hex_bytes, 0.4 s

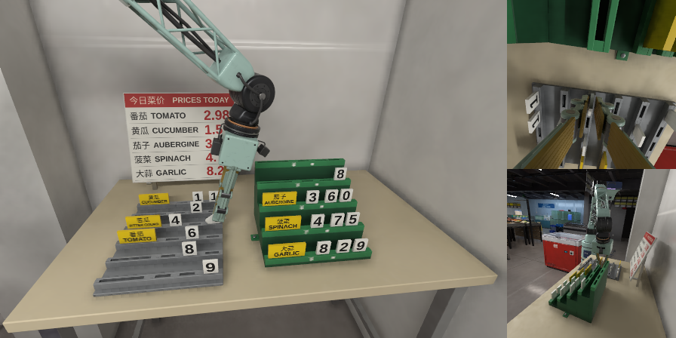R -90 403 591, -26 97 -3, 12 0 -99, 14. Base. Camera 456, 1 41 91, 100 -1 0

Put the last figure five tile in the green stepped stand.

8047FF80C800800800FFE800800800
